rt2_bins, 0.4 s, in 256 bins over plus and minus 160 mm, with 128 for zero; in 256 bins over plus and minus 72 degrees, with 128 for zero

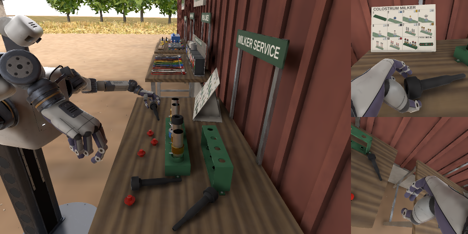R 504 -305 335, -1 -1 -100, 100 0 -1, 24, tips 15 27 124, 24 66 125, 6 67 125, -10 40 66, -21 39 59. L 319 722 35, 46 -47 -75, -86 -43 -26, 66, tips 15 -6 125, 24 -88 126, 6 -87 125, -10 -41 66, -21 -39 60. Base. Camera 797 -680 641, -20 88 -43, 97 22 1

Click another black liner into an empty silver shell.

0 128 128 128 128 128 128 190 128 128 128 128 128 128 128 128 128 128 128 128 128 128 128 128 127 127 128 128 128 100 128 125 128 128 132 128 128 132 128 128 128 128 128 128 128 128 128 128
